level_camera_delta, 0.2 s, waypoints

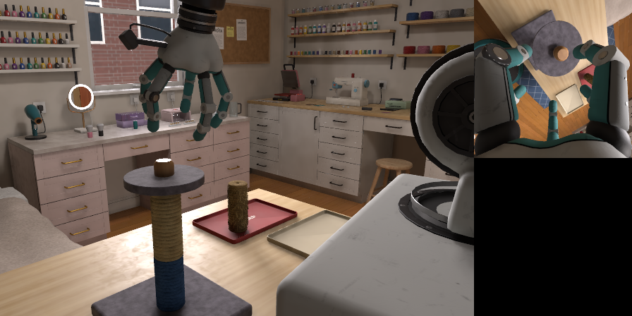R -97 98 676, -22 95 21, 58 -4 81, 105, tips 0 -62 147, 57 -19 147, 36 49 147, -35 49 147, -57 -18 147. Camera 519, 0 25 97, 100 1 0

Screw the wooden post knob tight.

R516483483512493508520t500489500i511496500m507510500r493509500l489496500
